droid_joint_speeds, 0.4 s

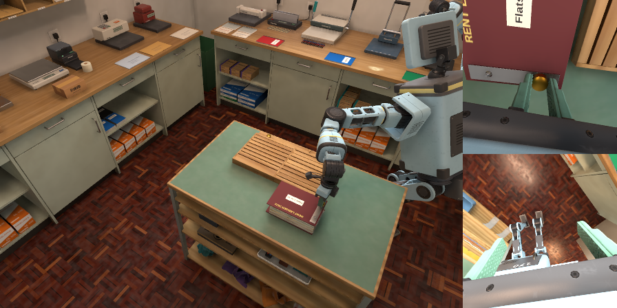R joints 163 41 -85 99 -49 115 -111, 381 -202 434, 0 0 -100, 0 -100 0, 110. L joints 126 67 88 78 -93 -87 -121, -69 769 94, -1 1 -100, 42 -91 -1, 24. Torso joints 372. Base. Camera -629 1488 1166, 65 -32 -69, -44 -90 0

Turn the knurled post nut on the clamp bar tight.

[0.00, 0.00, 0.00, 0.00, 0.00, 0.00, 0.00, 0.00, -0.01, 0.00, 0.01, 0.01, 0.01, 0.01, -1.80, 0.69, 0.000, 0.000, 0.000, 0.000]
